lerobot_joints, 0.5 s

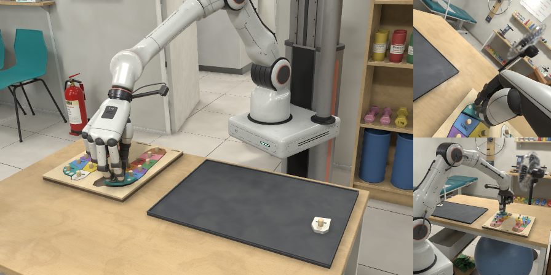R joints -4 29 89 25 38 -67, 749 127 52, 3 -2 -100, 82 58 2, 2, tips 21 53 177, 34 76 178, 9 77 178, -14 58 88, -30 57 79. Torso joints 348. Camera 1140 1083 588, -53 -74 -40, -80 60 -4
{"j1.pos": -3.5, "j2.pos": 28.6, "j3.pos": 89.5, "j4.pos": 24.8, "j5.pos": 37.6, "j6.pos": -66.5, "grip.pos": 1, "thumb_x.pos": 21.5, "thumb_y.pos": 53.2, "thumb_z.pos": 176.7, "index_x.pos": 33.7, "index_y.pos": 76.2, "index_z.pos": 178.4, "middle_x.pos": 8.7, "middle_y.pos": 76.7, "middle_z.pos": 177.9, "ring_x.pos": -13.7, "ring_y.pos": 57.6, "ring_z.pos": 87.5, "little_x.pos": -30.1, "little_y.pos": 56.7, "little_z.pos": 79.0, "t1.pos": 347.9}

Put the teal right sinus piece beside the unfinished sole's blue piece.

{"j1.pos": -4.1, "j2.pos": 28.5, "j3.pos": 91.0, "j4.pos": 25.7, "j5.pos": 34.8, "j6.pos": -65.8, "grip.pos": 3, "thumb_x.pos": 21.4, "thumb_y.pos": 52.1, "thumb_z.pos": 176.6, "index_x.pos": 33.8, "index_y.pos": 78.1, "index_z.pos": 178.5, "middle_x.pos": 8.7, "middle_y.pos": 77.7, "middle_z.pos": 177.8, "ring_x.pos": -13.8, "ring_y.pos": 58.0, "ring_z.pos": 88.0, "little_x.pos": -30.3, "little_y.pos": 56.9, "little_z.pos": 79.6, "t1.pos": 348.0}
